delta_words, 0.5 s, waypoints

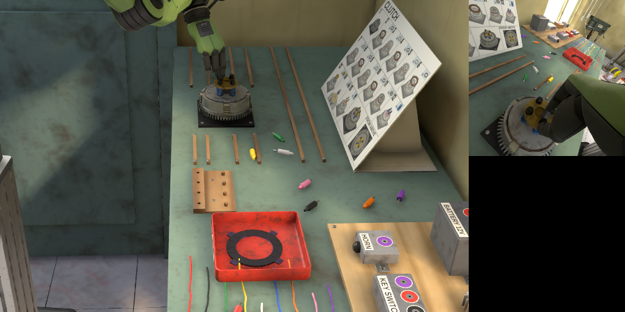R -18 707 1528, 16 99 5, 33 -1 -94, 0, tips 16 36 124, 17 57 125, 7 45 63, -10 43 56. Base. Camera 814, 2 53 85, 100 -3 0

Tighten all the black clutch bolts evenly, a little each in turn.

R right 6 up 14 near 2 tipnear 6 ccw 38 tipleft 7 open 2t500498500i500502500m500499503r500499503 B500500500
